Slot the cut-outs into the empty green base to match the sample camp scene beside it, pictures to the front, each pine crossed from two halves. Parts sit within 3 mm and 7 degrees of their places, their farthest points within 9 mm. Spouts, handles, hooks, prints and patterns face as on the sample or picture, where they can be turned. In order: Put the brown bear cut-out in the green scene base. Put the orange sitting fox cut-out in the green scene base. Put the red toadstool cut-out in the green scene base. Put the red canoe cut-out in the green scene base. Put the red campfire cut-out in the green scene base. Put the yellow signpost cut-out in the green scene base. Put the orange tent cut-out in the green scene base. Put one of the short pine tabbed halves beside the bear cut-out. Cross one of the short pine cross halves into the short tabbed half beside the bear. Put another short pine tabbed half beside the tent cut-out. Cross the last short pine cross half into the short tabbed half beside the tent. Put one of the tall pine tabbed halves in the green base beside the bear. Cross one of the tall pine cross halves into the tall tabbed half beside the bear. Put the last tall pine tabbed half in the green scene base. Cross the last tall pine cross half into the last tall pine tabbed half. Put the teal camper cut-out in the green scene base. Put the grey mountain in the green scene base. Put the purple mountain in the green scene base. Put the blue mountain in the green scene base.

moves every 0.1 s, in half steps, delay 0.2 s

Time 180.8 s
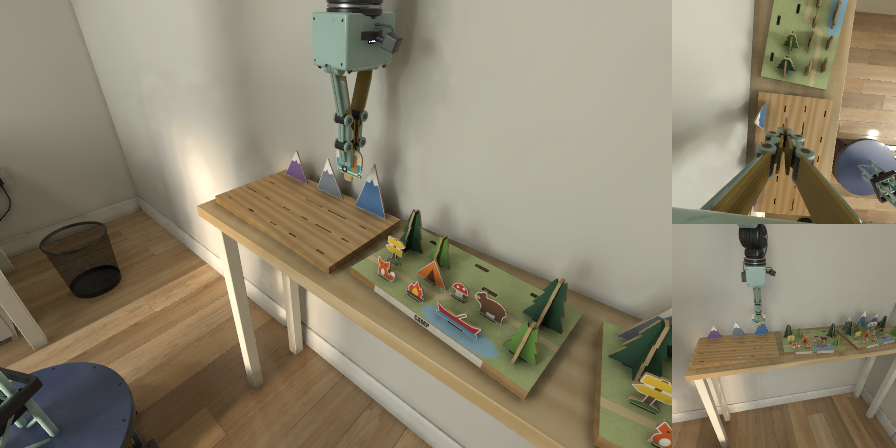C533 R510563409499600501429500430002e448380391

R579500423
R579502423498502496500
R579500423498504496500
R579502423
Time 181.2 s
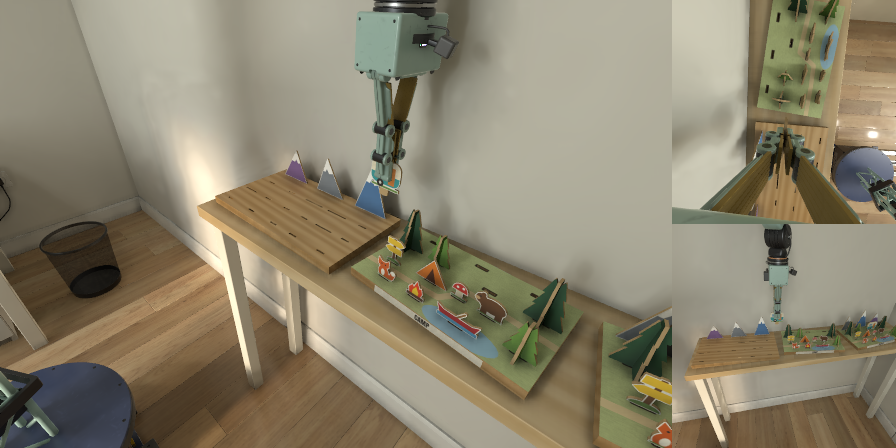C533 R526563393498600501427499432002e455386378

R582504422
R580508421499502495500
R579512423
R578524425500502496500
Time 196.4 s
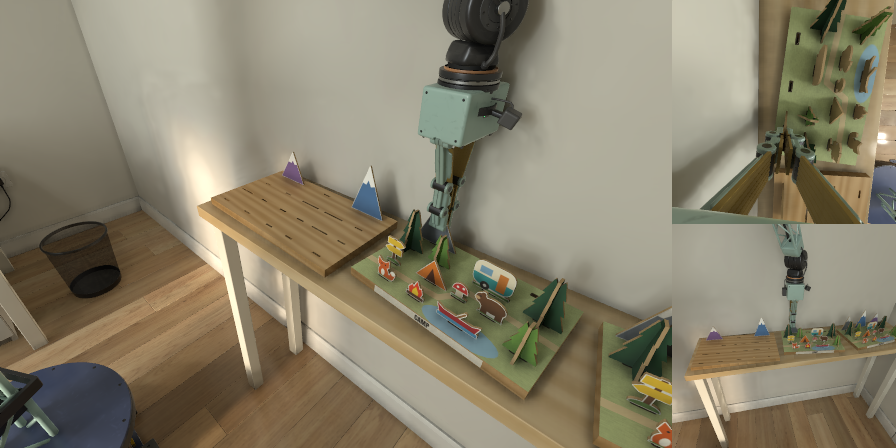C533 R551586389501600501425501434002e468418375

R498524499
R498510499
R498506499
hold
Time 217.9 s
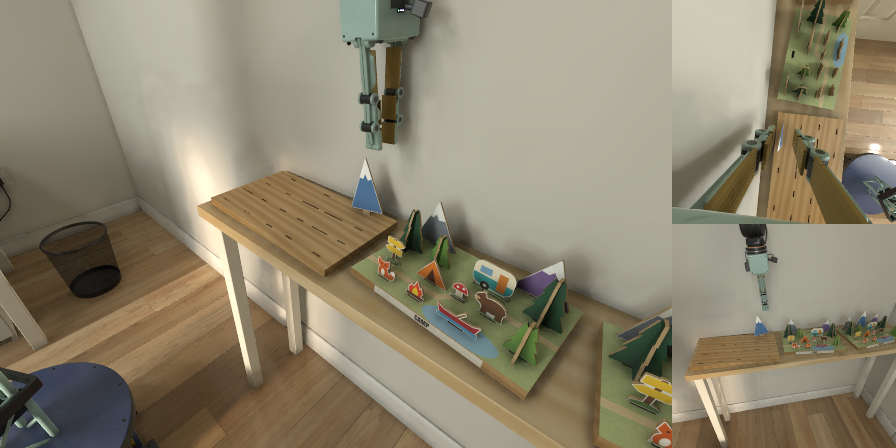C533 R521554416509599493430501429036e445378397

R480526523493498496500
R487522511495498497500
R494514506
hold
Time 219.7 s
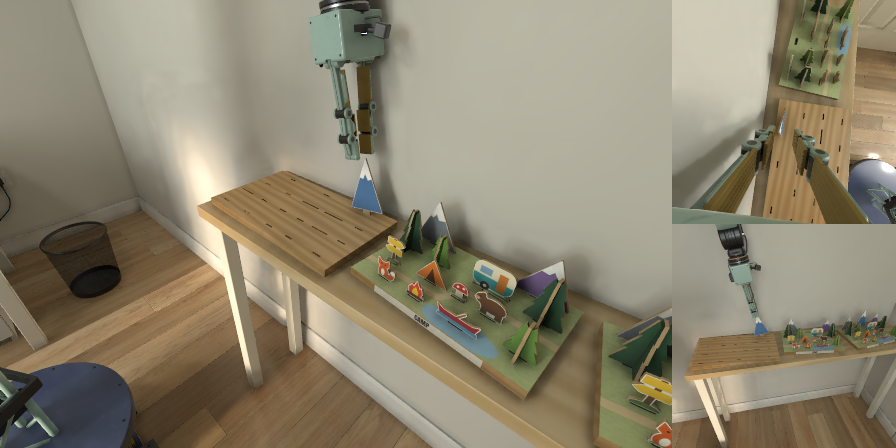C533 R513564424514598487431500427036e443382409

R507550495
R505534496
R504520498
hold
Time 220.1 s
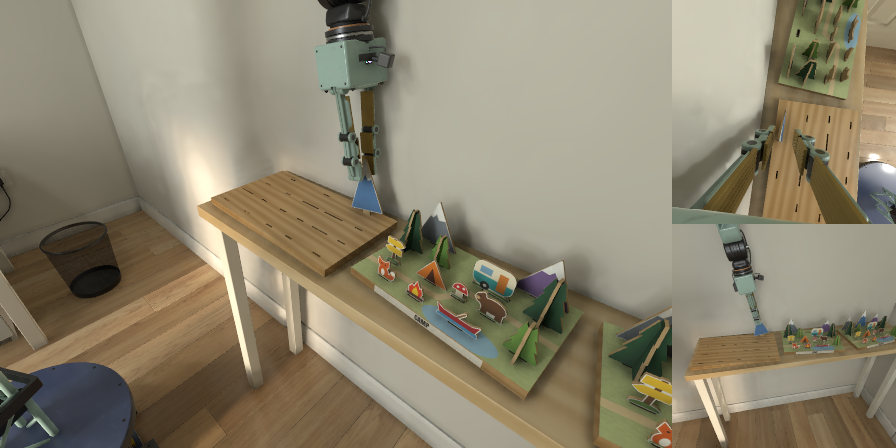C533 R515575422513598486431499428036e448391409

hold
hold
R500500500
R500502500500500500464
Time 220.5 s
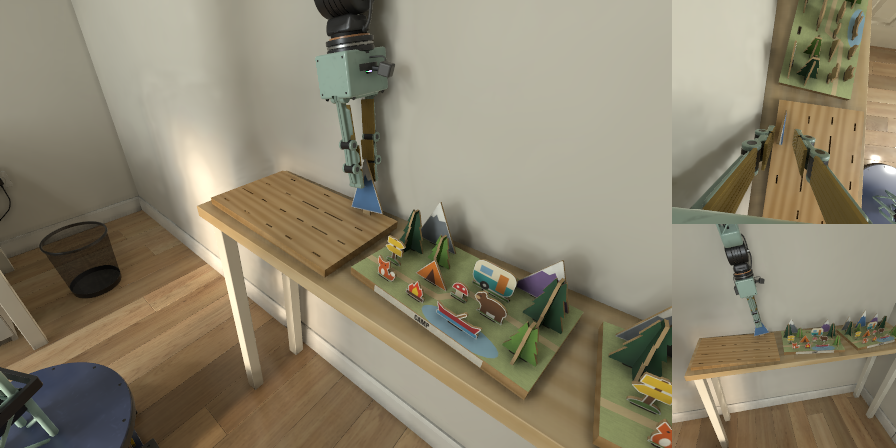C533 R516578422514598487431500427036e449393409

hold
hold
hold
hold
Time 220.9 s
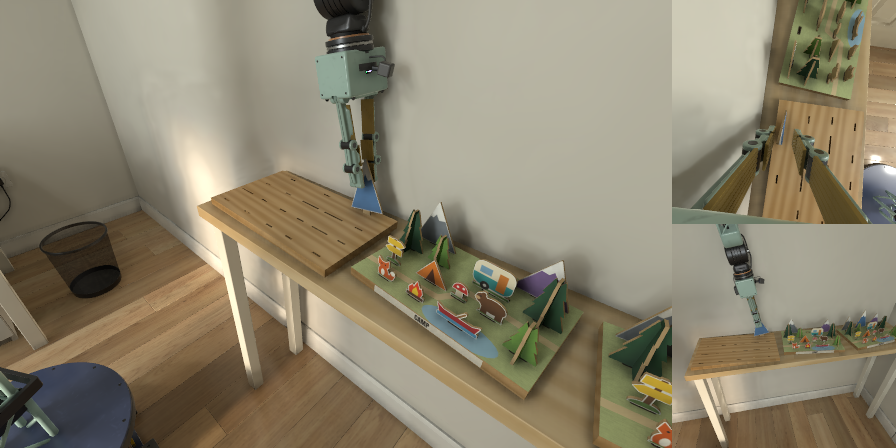C533 R516578422514598487431500427028e449393409

hold
hold
hold
R500488500
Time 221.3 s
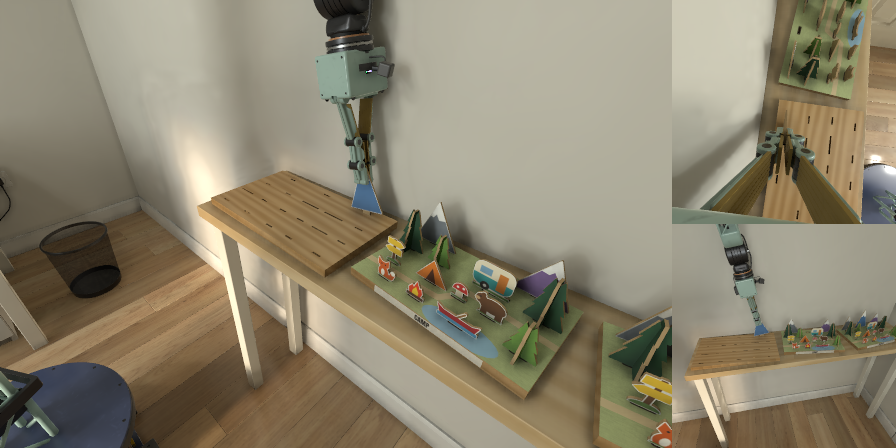C533 R516578422514598487431500427002e449393409

R500472500
R505446496
R511430488
R530420471501502503500
R549424452502502504500
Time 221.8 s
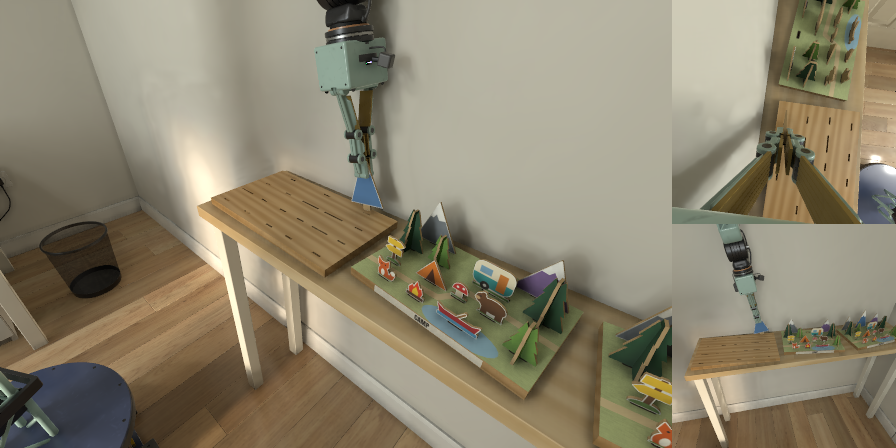C533 R516572421514598487431500427002e447389408

R566438434504504505500
R573454425506504506500
R578466420506504506500
R581476420508506507500
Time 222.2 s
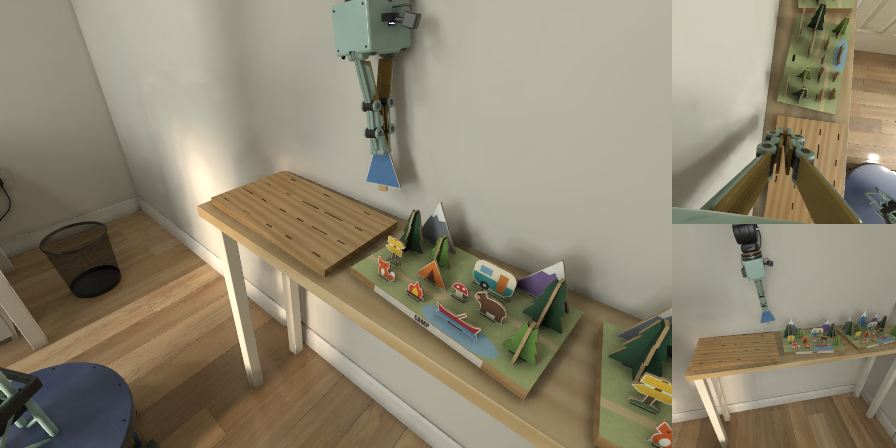C533 R525557413512599488430500428002e446380398

R581484420509506505500
R580490417507506504500
R582498418507506504500
R581506420507506504500
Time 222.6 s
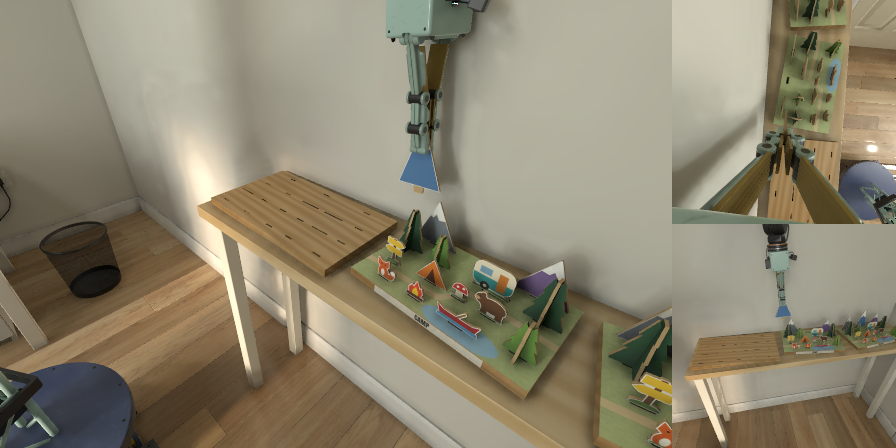C533 R541551396505600493428499431002e453385383

R580524421506504501500
R572540426504504500500
R557562441
R542578459502502497500
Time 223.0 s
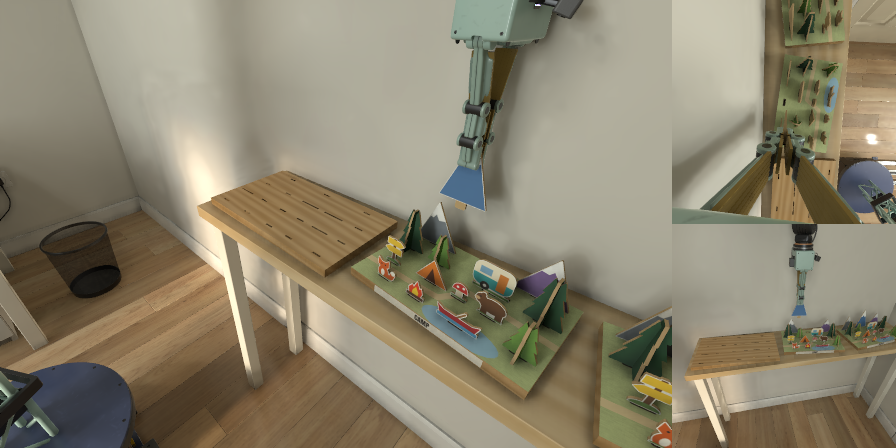C533 R558552380500600499425499434002e462399369

R521572480500500496500
R509556492
R501536498
R499520502
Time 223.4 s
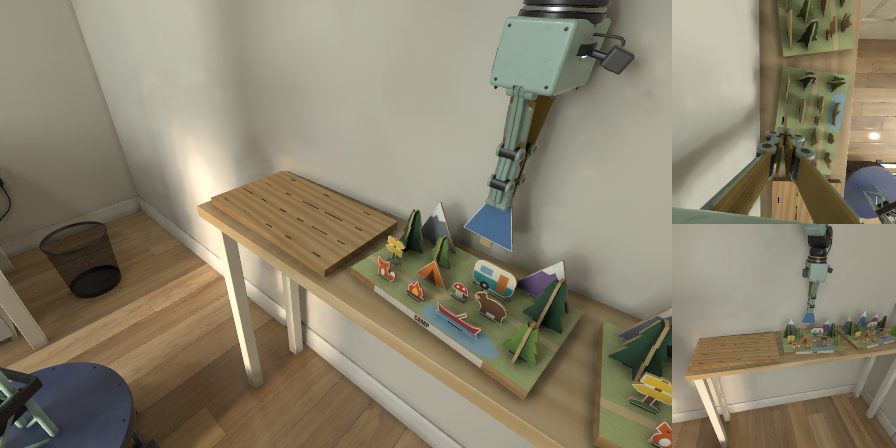C533 R567565370498600501424500435002e469416362

R499506502
hold
hold
hold
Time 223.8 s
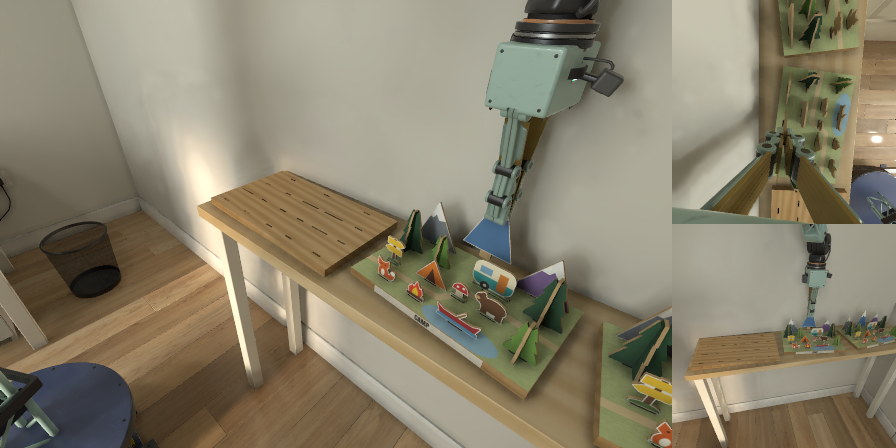C533 R567570370500600500424500435002e470419363

R500512500
R502526501
R502534501
R502530501
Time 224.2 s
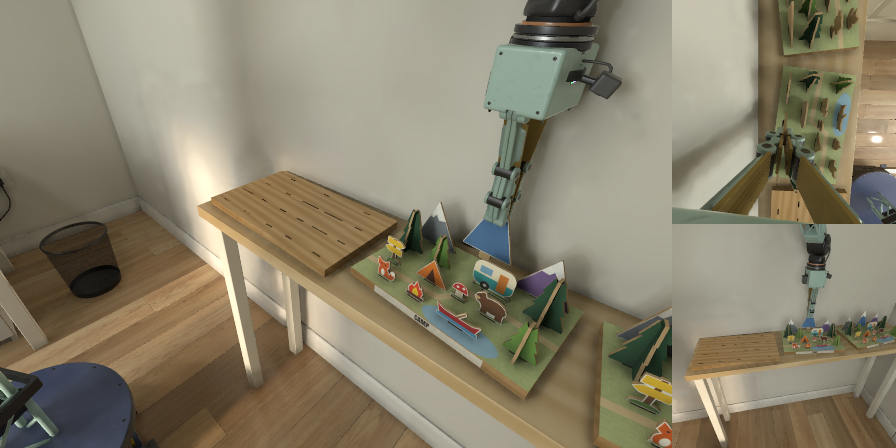C533 R567571370500600500424500435002e470419363

R500524500
R500524500
R500536500
R500546500
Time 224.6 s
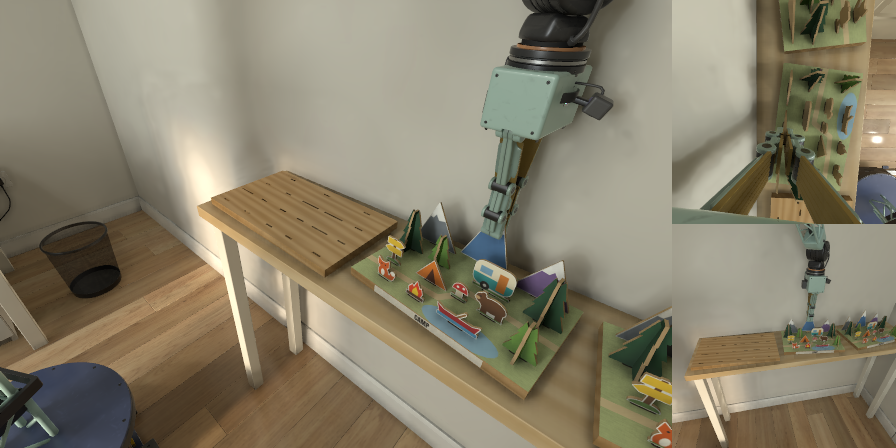C533 R568577370500600500424500435002e471424363

R500524500
R499506497
R498504499
R499502497
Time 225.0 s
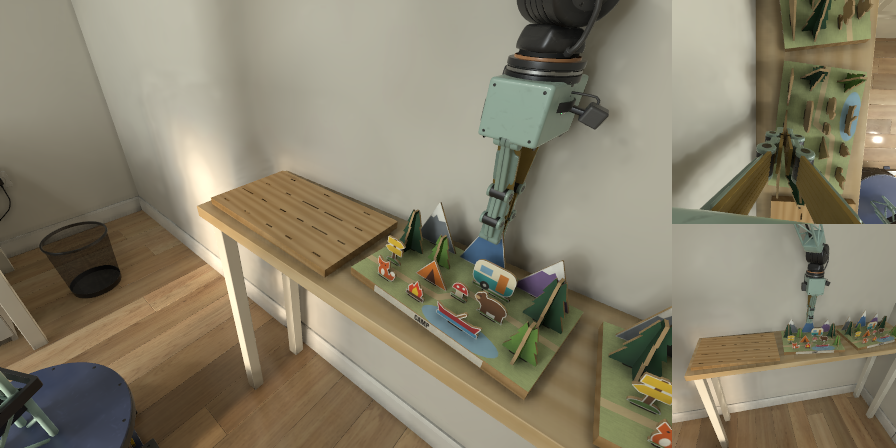C533 R568580370500600500424500435002e472427363

hold
hold
R500502500498500499510
hold
hold
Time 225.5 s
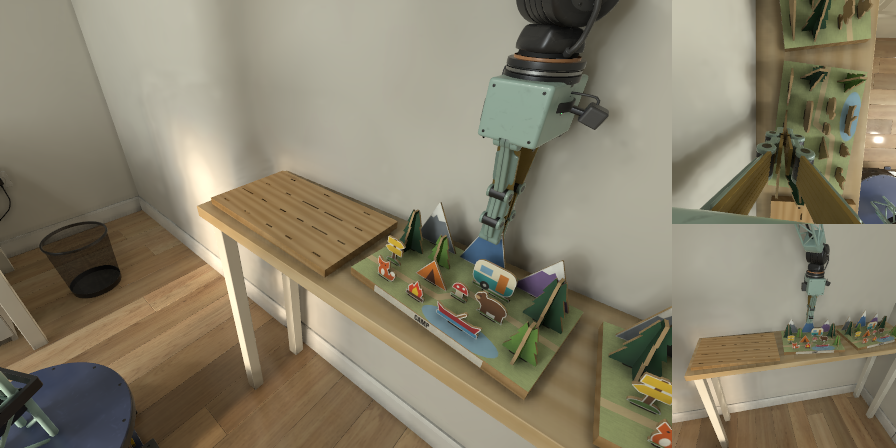C533 R568580370500600501424501435002e472426363

hold
R500500500
hold
hold
